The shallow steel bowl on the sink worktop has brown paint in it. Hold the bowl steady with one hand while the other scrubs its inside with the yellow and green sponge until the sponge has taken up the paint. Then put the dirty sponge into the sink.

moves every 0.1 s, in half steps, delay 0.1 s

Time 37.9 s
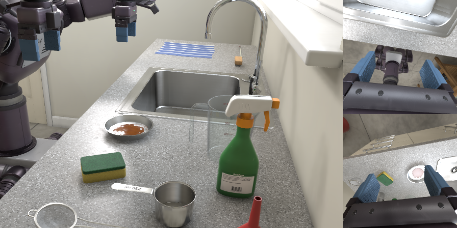C524 R425552455500600499518501598094e344516428 L468563553500600500482500402094e478530637

hold
R504502496500506500500
R511506491497516500500
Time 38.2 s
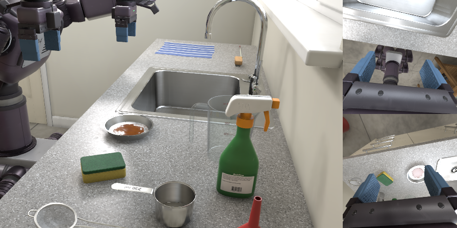C524 R425552455500600499518501598094e344516428 L468563553500600500482500402094e478530637

R521512484497530500500
R529516478497544500500
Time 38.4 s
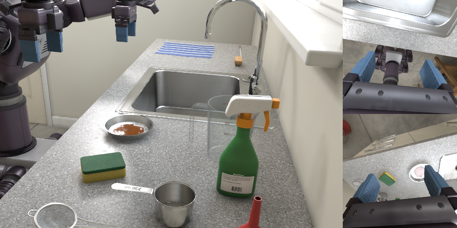C524 R427553454500600498526502597094e345516427 L468563553501600500482500402094e478530637

R534518472496554499500
R537520469494560500500
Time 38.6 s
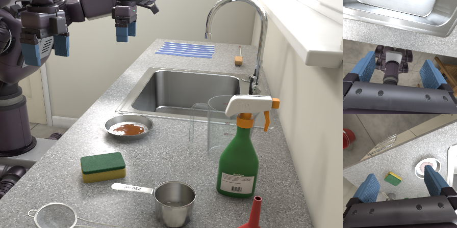C524 R430555451499600497543503590094e348517426 L468563553500600500482500402094e478530637

R538522468494562500500
R538524468494560500500
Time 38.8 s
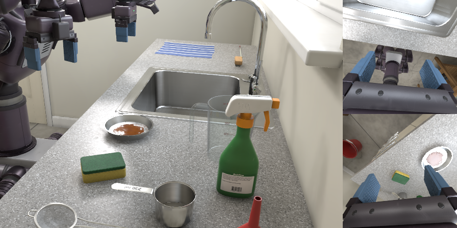C524 R434557448498600495562505578094e352518425 L468563553501600500482500402094e478530637

R538522468493560499500
R538522468493562499500
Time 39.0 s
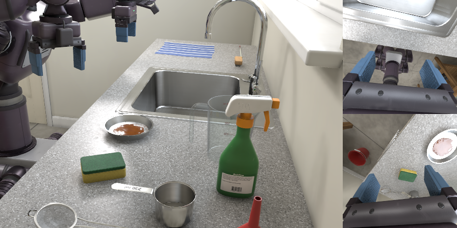C524 R438559444497600493578506562094e356520423 L468563552501600500482500402094e478530637

R538522468494562500500
R538522468494560500500
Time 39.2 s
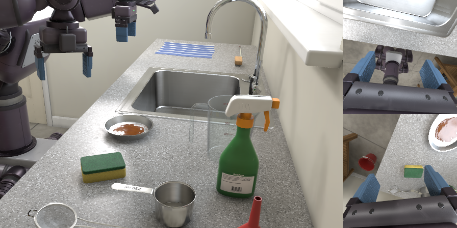C524 R442561441496600492590507542094e360523422 L468563553501600500482500402094e477530637

R537522469493560499500
R537522469493562499500
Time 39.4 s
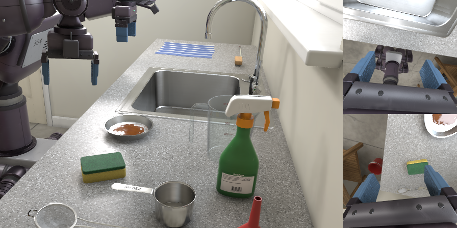C524 R446564437494599491597508521094e365527420 L468563552501600500482500402094e478530637

R539522470494562500500
R539522470494560500500
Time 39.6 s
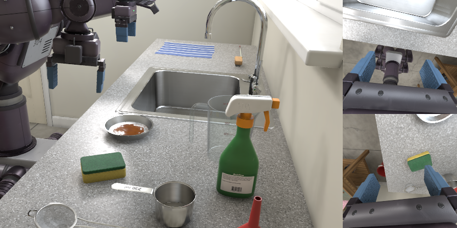C524 R450566434492599490600508498094e369531419 L467563553501600500482500402094e478530637

R540522469493560499500
R538522468493560499500e541524500
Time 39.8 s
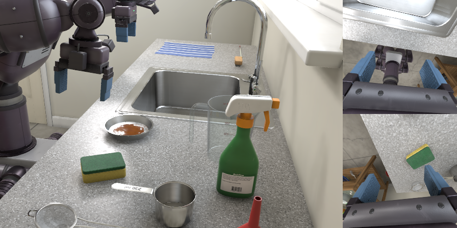C524 R455568431490599490597507475094e374535419 L468563552500600500482500402094e478530637

R537528469493560499500
R537534469494562497500
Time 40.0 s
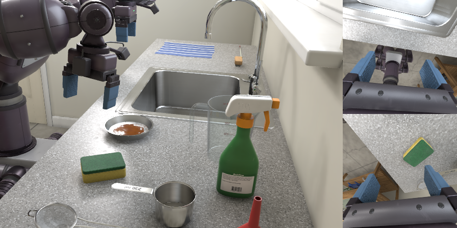C524 R459570427488599491589506454094e379538418 L468563553501600500482500402094e478530637

R540542469494562500500
R541548467494560500500
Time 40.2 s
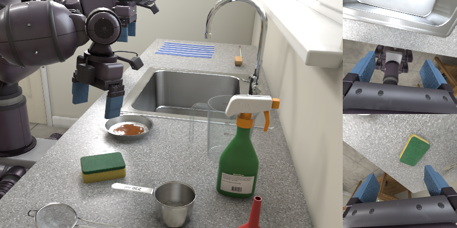C524 R463574424487599492575505435094e383541419 L468563553501600500482500402094e477530637

R540552469493558499500
R537552469493556499500
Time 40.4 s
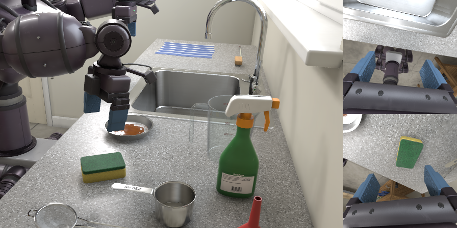C524 R466578421485599493563504423094e388545419 L468563553501600500482500402094e478530637

R532542475496546499500
R523532484496534499500
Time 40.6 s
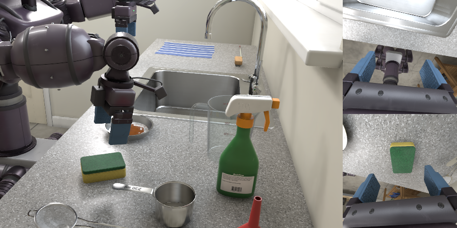C524 R471585417484598494541502409094e392548420 L468563553501600500482500402094e478530637

R512518490497520500500
R504506496
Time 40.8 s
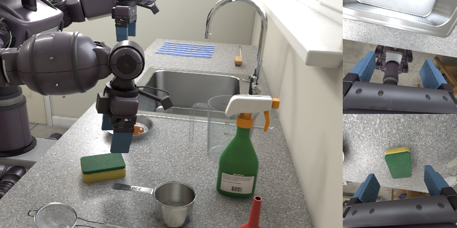C524 R474588415483598495531500405094e395551421 L468563552500600500482500402094e478530637

hold
hold
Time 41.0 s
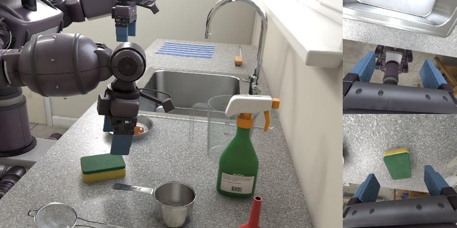C524 R474588415483598495530500405094e396551421 L468563553501600500482500402094e478530637

R490514499497500506500
R477528498496498513500
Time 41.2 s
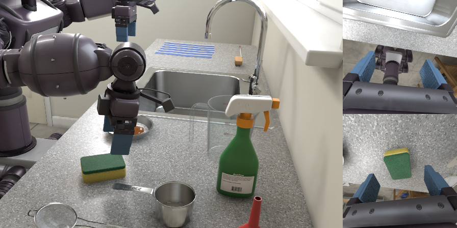C524 R474588415483598495530500405094e396551421 L468563553501600500482500402094e477530637

R467544497494498519500
R463550496492498520500
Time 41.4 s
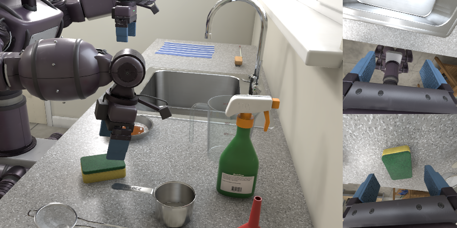C524 R471592415477597493530500405094e395552421 L468563553500600500482500402094e478530637

R467552497495500517500
R476548497497500509500
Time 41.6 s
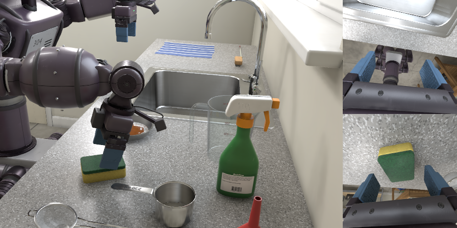C524 R467598414470595490531500405094e394553420 L468563553500600500482500402094e478530637

R484538496
R489524498
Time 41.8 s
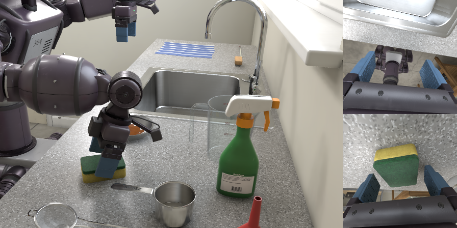C524 R465603414467594489531500405094e394555420 L468563552500600500482500402094e478530637

R496512499
hold
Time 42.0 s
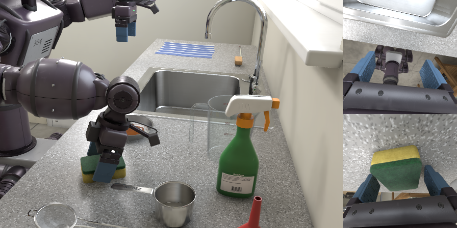C524 R464605414468594489531500405094e393555420 L468563553501600500482500402094e478530637

hold
R500500500500500500460
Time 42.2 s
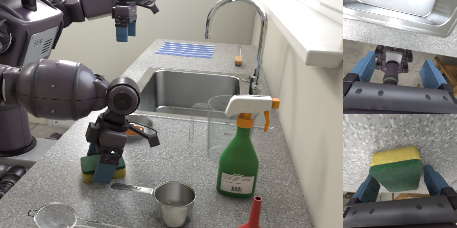C524 R464605414468594489531500405094e392555420 L468563553500600500482500402094e478530637

R500500500500500500460
R500500500500500500460
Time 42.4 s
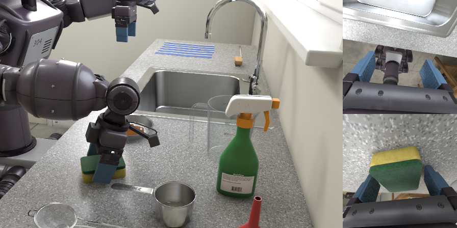C524 R464605414468594489531500405094e392555420 L468563553500600500482500402094e478530637

R500500500500500500460
R500500500500500500469
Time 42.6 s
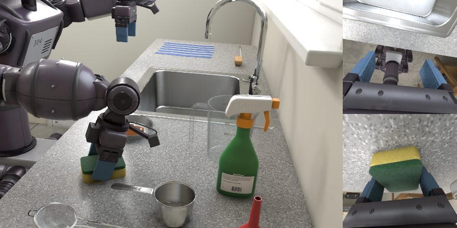C524 R464605414468594489531500405066e392555420 L468563553500600500482500402094e478530637

hold
hold
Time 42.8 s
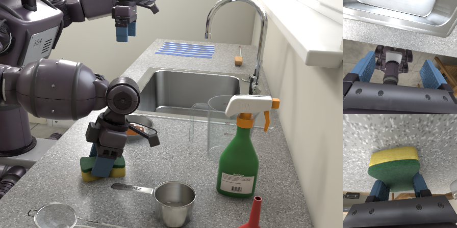C524 R464605414468594489531500405047e392555420 L468563553501600500482500402094e478530637

hold
hold
hold
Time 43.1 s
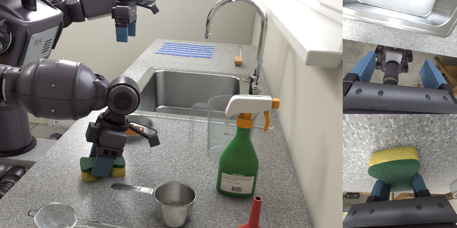C524 R464605414468594489531500405044e392555420 L468563553500600500482500402094e478530637

R500486503 L501504482497498500460
R503468508 L500512462492496500460
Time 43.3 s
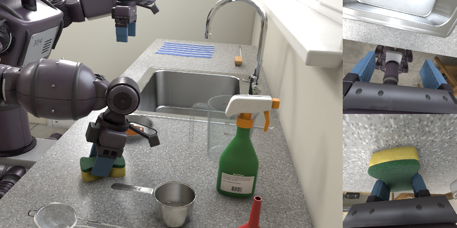C524 R464605414467594489531500405044e392555420 L468563552500600500483500402094e478530637

R505450515500504500500 L502520436486496500460
R505440527500508500500 L503524421482494502460
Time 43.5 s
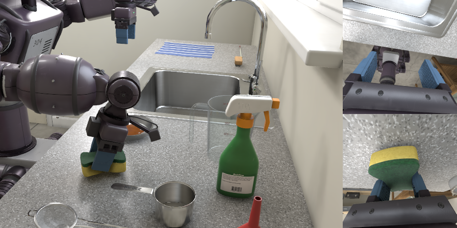C524 R464601415468594489530500405044e393554420 L468564547500600496484496401081e478531635

R509446541500520500500e514480505 L504528405479492502460
R513462556501534501500e520478508 L505530398476492502465
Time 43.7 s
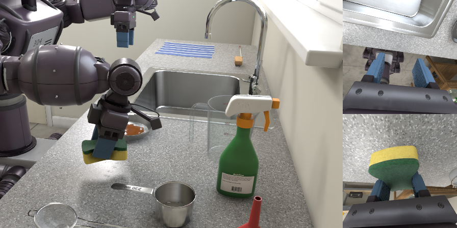C524 R465594418467594491526500404044e393553420 L468567538500599489487489401052e479534629

R517480570501546501500e524480509 L505532395476492502500
R518492577500554500500e524488509 L503532397476490502500
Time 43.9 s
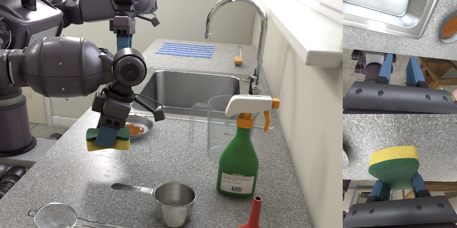C524 R466591425466594496512500401044e395550421 L468570527499598481490481402025e480537622

R520496581500558500500e520498508 L503532397476490502500
R518498583500560500500 L504532399475492501500
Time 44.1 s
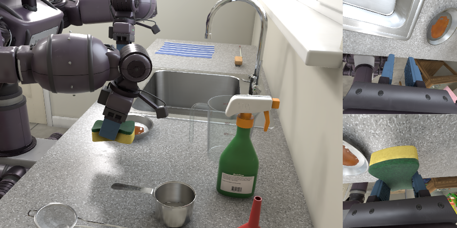C524 R468590433466594503491500400044e397549422 L469574516499596473493473404025e480541615

R520500584501560501500 L504538408477494501500
R521500583501560501500 L504542419483494501500
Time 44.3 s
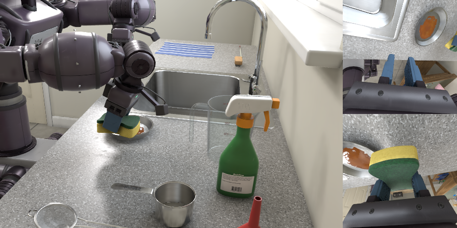C524 R470590442467594510470499405044e400549422 L469577505499594465496465407025e479544608

R518500580500556500500 L503542429486494500500
R517500573500552500500 L502540442489496500500
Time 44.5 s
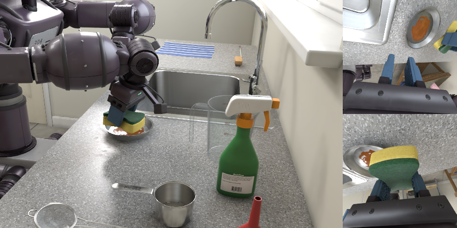C524 R473590451470594517450500413044e402550423 L469582497499592460498460408025e478548603

R515500558501542501500 L503534456492496500500
R510500539501530501500 L503526470494498500500
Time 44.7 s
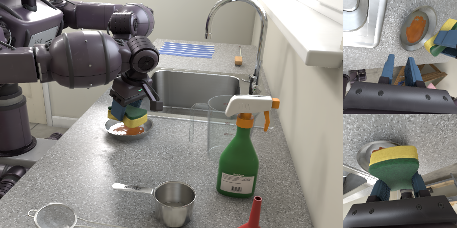C524 R474590459474594522435500424044e403551424 L469586491500590457499457410025e477552598

R505500518 L501512484
R502498507501504499500
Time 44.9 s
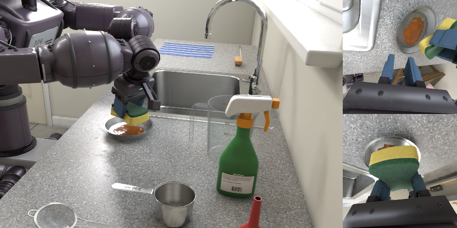C524 R475590462476594524428499430044e404552424 L470589488500589455500455411025e476554596

hold
hold
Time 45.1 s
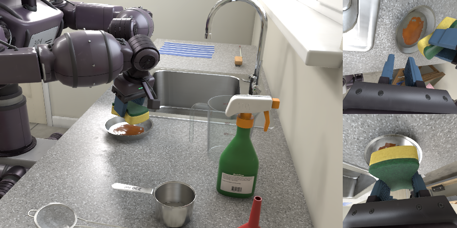C524 R476590462476594525428500430044e404552424 L469588488500589455500455411025e476554595

hold
hold
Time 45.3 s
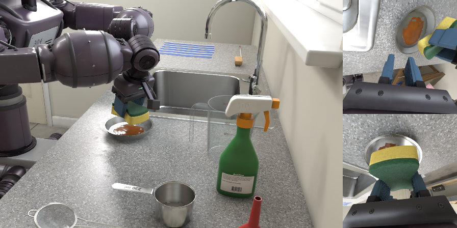C524 R476590462476594525428500430044e404552424 L469589488500589455500455411025e476554595

R499504501 L508512500494500500500
R499508504 L518524498492500500500
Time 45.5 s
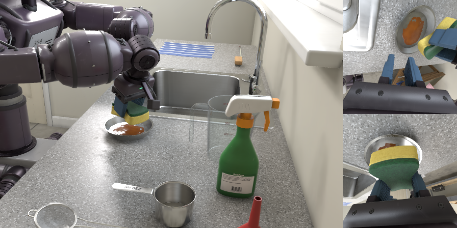C524 R475590462476594525428500430044e404552424 L469589488500589455500455411025e476554595

R497514509 L528540496487500499500
R498514511 L534546493484500499500
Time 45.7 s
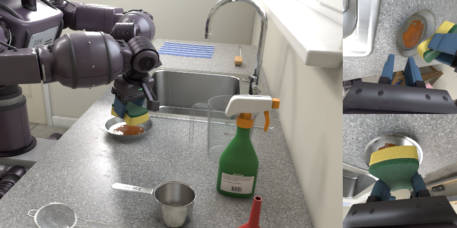C524 R475591463476594525428500430044e404552424 L472592488500587451500451413025e476557597

R495516512 L528550491486498500500
R498516511 L524546486489498500500
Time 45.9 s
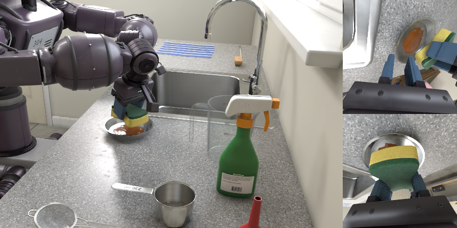C524 R475593464476594525428500430044e404553424 L475598487500584446500446416025e477561598

R496518510 L512542481493500499500
R498516511 L506536479
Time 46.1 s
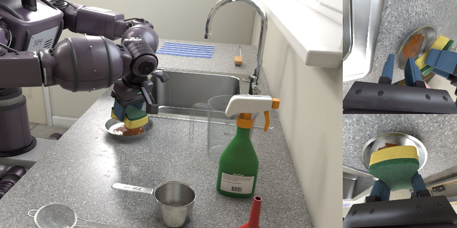C524 R475595465476594525428500430044e404553424 L477602485500582443500443418025e476565599

R496514510 L502526483
R497510506 L501518487
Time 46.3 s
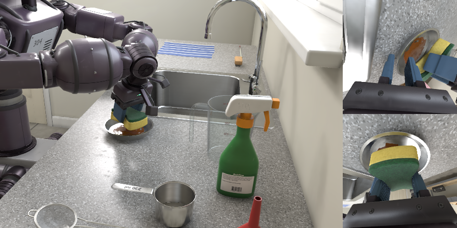C524 R474596466476594525428500430044e404554424 L478605484500582443500443418025e475568597

hold
R501502501
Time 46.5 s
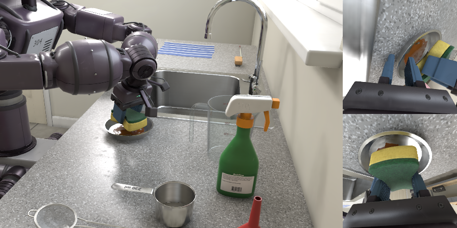C524 R474597467476594525428500430044e404554424 L478608482500582443499443418025e475569595

L500500500
L500500500500500500496
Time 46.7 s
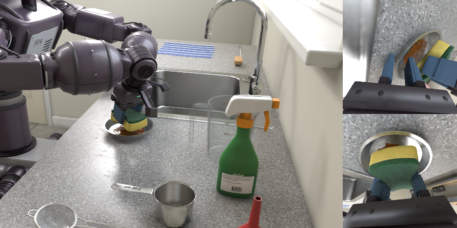C524 R474598467476594525428500430044e404555424 L478608482500582443500443418025e475569595

hold
hold
hold
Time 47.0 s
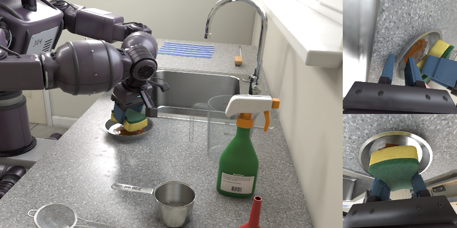C524 R474598467476594525428500430044e405555424 L478608482500582443500443418025e474569595

L500500500500500500496
hold
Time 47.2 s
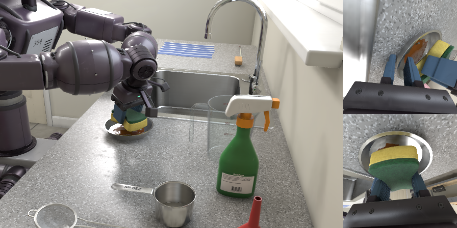C524 R474598467476594525428500430044e405555424 L478608482500582443500443418021e474569595

L500500500500500500496
hold
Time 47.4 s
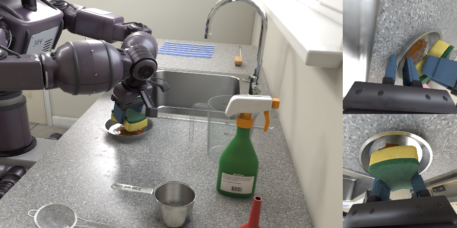C524 R474598467476594525428500430044e405555424 L478608482500582443500443418017e474569595

L500500500500500500497
hold
